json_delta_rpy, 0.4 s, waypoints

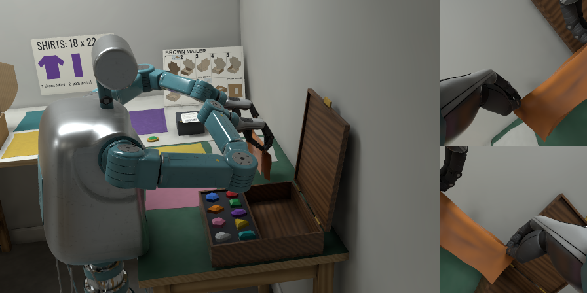R 564 -24 193, 36 -7 -93, 91 -20 37, 0, tips 15 42 123, 20 54 125, 4 54 124. L 605 164 193, 36 -8 -93, -91 20 -37, 0, tips 16 -43 122, 21 -55 125, 5 -51 123. Base. Camera -109 -1435 899, 32 86 -41, 93 -37 -5

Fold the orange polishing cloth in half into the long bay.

{"right": {"position": {"x": -8.5, "y": -43.9, "z": 14.3}, "rotation": {"roll": -0.2, "pitch": -0.2, "yaw": -0.1}, "thumb": {"thumb_x": 2.9, "thumb_y": 14.7, "thumb_z": -6.0}, "index": {"index_x": 0.4, "index_y": -10.3, "index_z": -4.3}, "middle": {"middle_x": 0.4, "middle_y": -2.9, "middle_z": -1.2}}, "left": {"position": {"x": -8.5, "y": -43.6, "z": 15.1}, "rotation": {"roll": 0.0, "pitch": -0.3, "yaw": -0.1}, "thumb": {"thumb_x": 1.3, "thumb_y": -12.1, "thumb_z": -5.4}, "index": {"index_x": -0.7, "index_y": 11.2, "index_z": -4.4}, "middle": {"middle_x": 0.1, "middle_y": 2.9, "middle_z": -1.4}}, "base": {"forward": -0.4, "left": 0.2, "turn_left": 0.0}}
